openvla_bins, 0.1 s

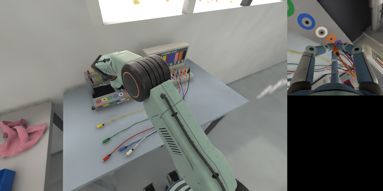R -121 -47 784, 33 40 85, 66 -74 9, 10, tips 0 -14 144, 11 6 144, -12 6 145. Base. Camera 631, 0 -69 -73

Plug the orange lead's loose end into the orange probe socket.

129 130 130 128 128 128 0 128 128 128 128 128 128 128 128 128 128 128 128
